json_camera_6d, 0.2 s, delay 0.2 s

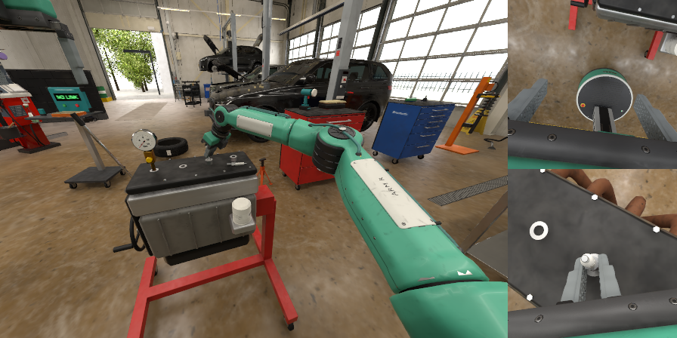R -193 -66 729, -49 59 64, 51 -40 76, 16. L -401 -172 318, 0 88 47, 95 -15 28, 110. Camera 335, 0 -88 -47
{"right": {"position": [-0.193, -0.066, 0.729], "rotation": [-0.704, -0.702, 0.106, 0.514, -0.400, 0.759], "gripper": 0.016}, "left": {"position": [-0.401, -0.172, 0.318], "rotation": [-0.317, -0.446, 0.837, 0.948, -0.148, 0.280], "gripper": 0.110}}

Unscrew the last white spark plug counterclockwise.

{"right": {"position": [-0.190, -0.072, 0.730], "rotation": [-0.816, -0.518, -0.258, 0.021, -0.472, 0.881], "gripper": 0.000}, "left": {"position": [-0.399, -0.172, 0.317], "rotation": [-0.317, -0.447, 0.836, 0.949, -0.146, 0.281], "gripper": 0.110}}
